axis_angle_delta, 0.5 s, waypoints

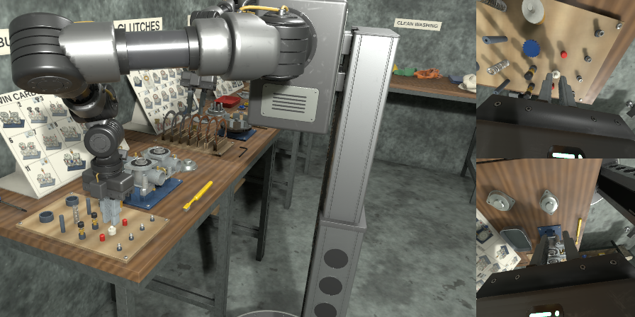R 380 -204 1049, 0 34 -94, -100 0 0, 28. L 429 260 902, 0 0 -100, -99 14 0, 14. Base. Camera -20 986 1428, 18 -90 -40, -97 -23 6

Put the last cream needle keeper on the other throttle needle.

right position: 0.0 0.0 0.0
left position: 0.0 0.0 -2.0; rotation: -0.64 -0.77 0.00 0.1
base: 0.0 0.0 0.0
